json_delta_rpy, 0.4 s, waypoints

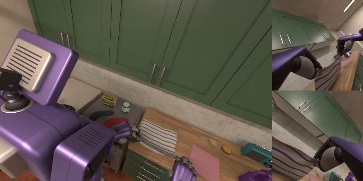R 415 -828 249, 84 -10 -53, 52 -9 85, 0, tips 27 68 217, 36 90 220, 7 86 219, -22 88 213, -49 92 191. L 417 -495 251, 44 -67 -59, -41 44 -80, 0, tips 25 -69 219, 38 -90 220, 7 -89 219, -22 -88 213, -48 -92 191. Camera -120 -542 1105, 78 22 -58, 39 -90 18

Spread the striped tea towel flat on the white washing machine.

{"right": {"position": {"x": -0.2, "y": 0.9, "z": 38.1}, "thumb": {"thumb_x": 2.3, "thumb_y": 28.0, "thumb_z": -10.7}, "index": {"index_x": -1.6, "index_y": -17.0, "index_z": -6.6}, "middle": {"middle_x": 0.7, "middle_y": -5.6, "middle_z": -3.1}, "ring": {"ring_x": 0.0, "ring_y": -0.1, "ring_z": 0.0}, "little": {"little_x": 0.0, "little_y": 0.6, "little_z": 0.0}}, "left": {"position": {"x": -0.4, "y": 0.1, "z": 38.5}, "rotation": {"roll": 0.0, "pitch": 0.0, "yaw": 0.1}, "thumb": {"thumb_x": 3.2, "thumb_y": -17.3, "thumb_z": -5.1}, "index": {"index_x": -1.3, "index_y": 9.5, "index_z": -3.2}, "middle": {"middle_x": 0.4, "middle_y": 1.8, "middle_z": -0.9}, "ring": {"ring_x": 0.0, "ring_y": -0.6, "ring_z": 0.0}, "little": {"little_x": 0.0, "little_y": -0.6, "little_z": 0.0}}}
